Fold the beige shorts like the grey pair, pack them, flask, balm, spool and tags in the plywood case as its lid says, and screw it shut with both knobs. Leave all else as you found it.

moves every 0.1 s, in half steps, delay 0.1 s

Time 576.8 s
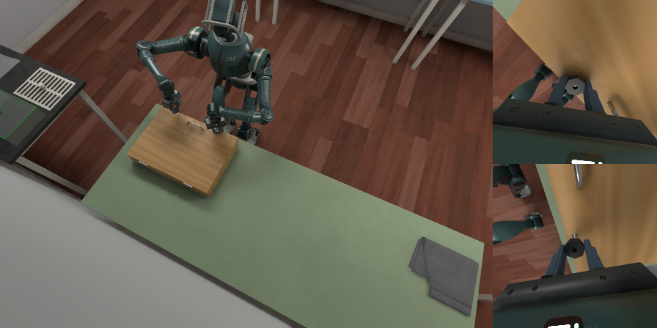C566 R387827486500600500457500410034e349771552 L451837455500600501403500477033e521809464

L500500500500514500500
L500500500500522500500
L500500500500520500500
L501500502500516500500
L501500502500512500500
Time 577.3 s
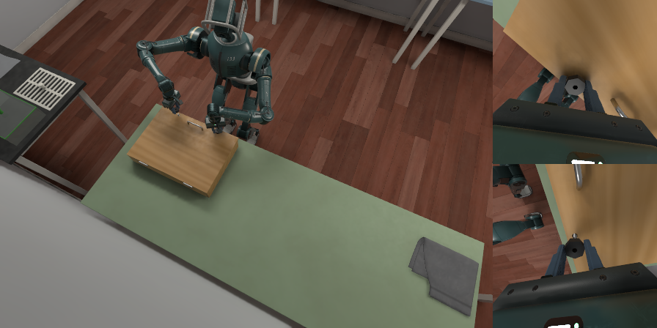C566 R387827486500600500457500410034e349771552 L451837455500600501401500489033e521809464

L501500502500510500500
L500500500500512500500
L500500500500512500500
L500500500500510500500
L500500500500510500500
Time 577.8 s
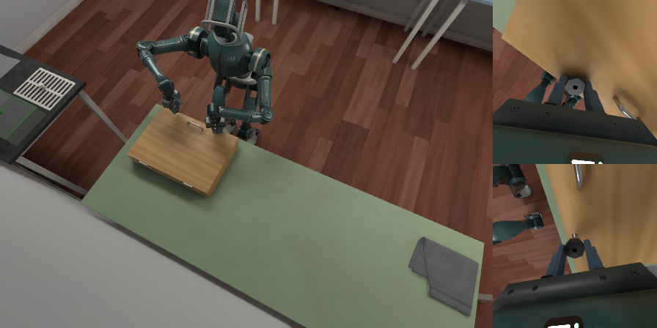C566 R387827486500600500457500410034e349771552 L451837455500600501400501496033e521809464

L500500500500510500500
L500500500500498500500
hold
hold
L500500500500496500500
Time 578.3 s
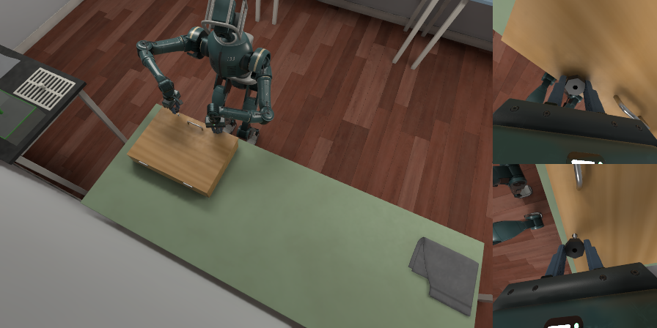C566 R387827486500600500457500410034e349771552 L451837455500600501400501498033e521809464

hold
L500500500500498500520
hold
hold
hold
